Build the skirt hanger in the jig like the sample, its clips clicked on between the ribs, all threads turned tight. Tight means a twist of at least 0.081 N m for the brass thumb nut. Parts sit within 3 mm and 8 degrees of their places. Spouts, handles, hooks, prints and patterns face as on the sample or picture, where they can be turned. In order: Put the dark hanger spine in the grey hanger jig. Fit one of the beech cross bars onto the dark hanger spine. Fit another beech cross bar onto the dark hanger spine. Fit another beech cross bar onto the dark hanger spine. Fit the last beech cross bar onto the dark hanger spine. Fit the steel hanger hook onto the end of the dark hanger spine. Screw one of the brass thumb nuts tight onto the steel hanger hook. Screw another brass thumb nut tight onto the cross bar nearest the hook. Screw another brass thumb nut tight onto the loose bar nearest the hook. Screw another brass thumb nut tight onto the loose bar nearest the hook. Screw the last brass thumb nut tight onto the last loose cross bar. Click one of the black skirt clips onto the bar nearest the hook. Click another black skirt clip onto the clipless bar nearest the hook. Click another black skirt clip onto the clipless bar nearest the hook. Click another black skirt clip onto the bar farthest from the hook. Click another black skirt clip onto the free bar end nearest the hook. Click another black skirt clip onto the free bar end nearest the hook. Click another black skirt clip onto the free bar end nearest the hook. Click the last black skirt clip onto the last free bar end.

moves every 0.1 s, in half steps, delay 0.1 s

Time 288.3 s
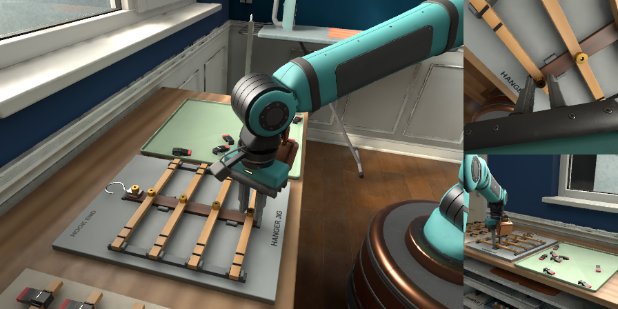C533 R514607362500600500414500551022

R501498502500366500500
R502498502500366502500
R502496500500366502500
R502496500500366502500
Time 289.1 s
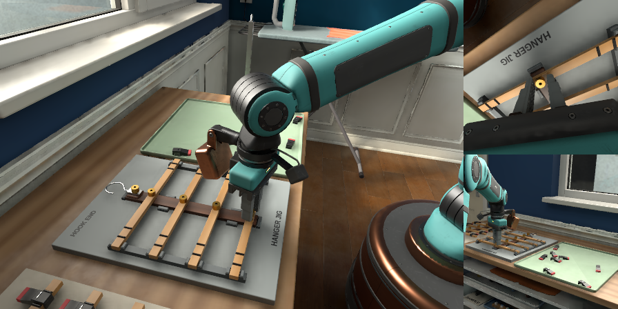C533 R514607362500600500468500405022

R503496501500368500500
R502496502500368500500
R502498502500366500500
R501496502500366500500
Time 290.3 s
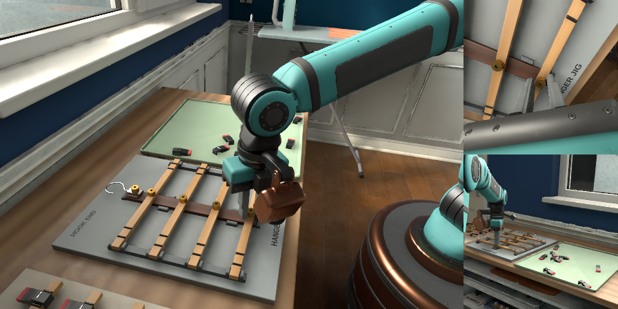C533 R514607362500600500588500547022

R502496501500366500500
R503498500500366500500
R503496501500374500500
R503496501500412500500
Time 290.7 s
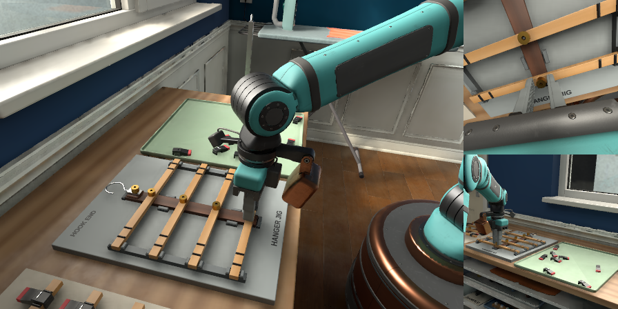C533 R514607362500600500524500597022

hold
R502498502
hold
hold
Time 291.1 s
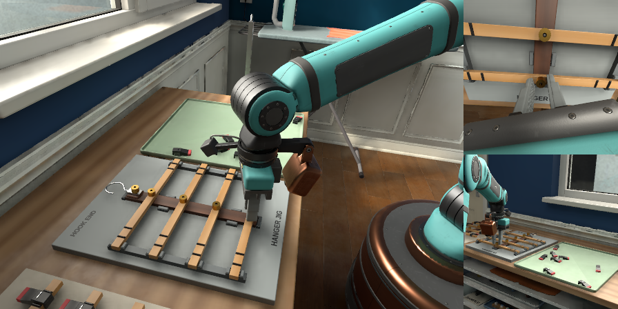C533 R514607362500600500496500600022

R502496502500500500488
hold
hold
hold
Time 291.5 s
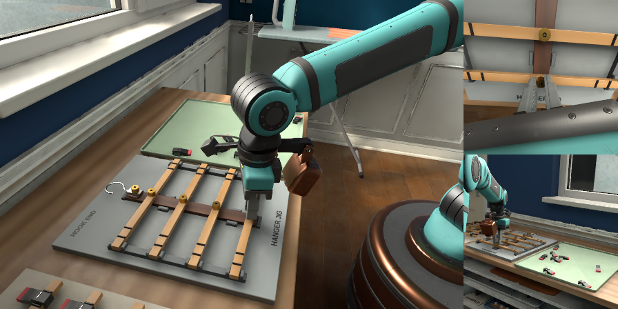C533 R514607362500600500496500600014

R502498500500526500500
R502498500500570500496
R502498500500608500505
R502498502500626500500
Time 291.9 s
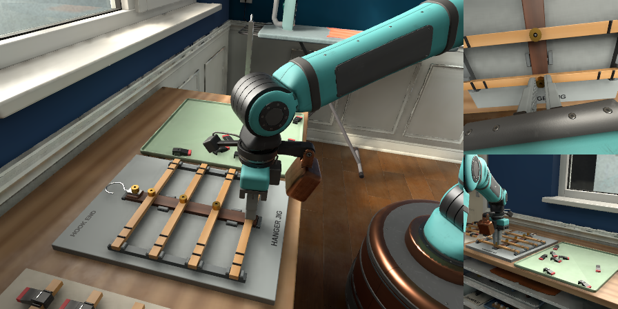C533 R514607362500600500521500598014

R501498502500632500500
R501498502500634500500
R501498502500634500500
R502498501499634502500
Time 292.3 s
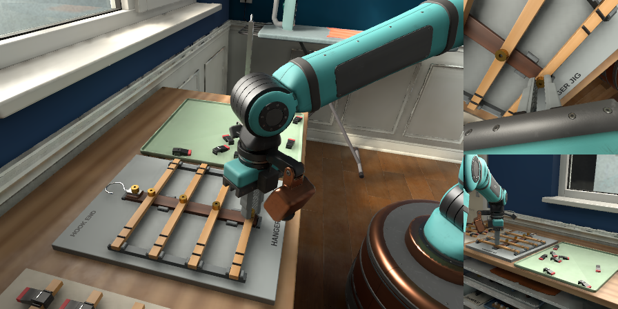C533 R514607362500600500586500552014

R502498501499632502500
R502498500500632502500
R502498502500634500500
R502498502500634500500
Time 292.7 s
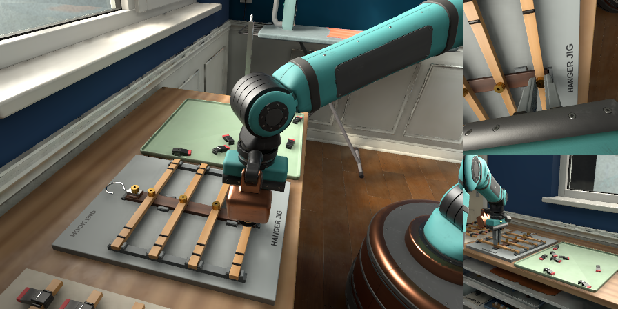C533 R514607362500600500596500472014

R503498501498634501500
R501498502498634501500
R501498501500634500500
R502498501500632500500
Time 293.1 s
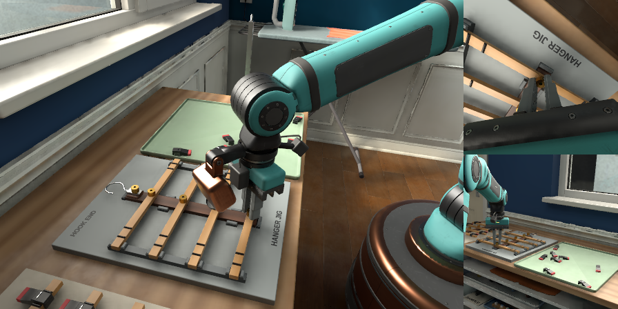C533 R514607362500600500543500410014

R502498501500632500500
R502498500500634500500
R502498502500634500500
R502498501500634500500
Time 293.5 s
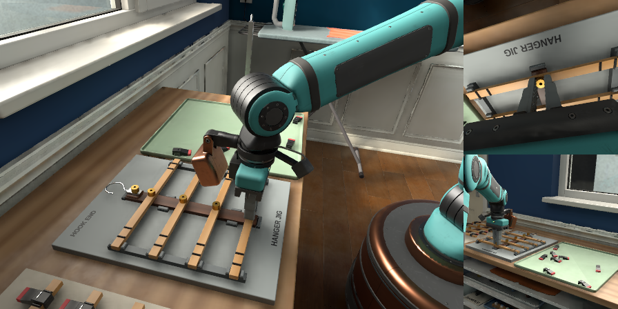C533 R514607362500600500453500412014

R503498501500634500500
R501498502500634500500
R502498501500632500500
R502498501500632500500
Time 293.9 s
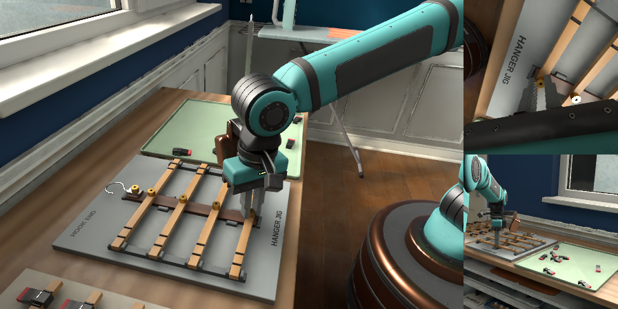C533 R514607362500600500406500466014

R502498500500634500500
R502498502500634500500
R502498502500634500500
R503498501500634500500
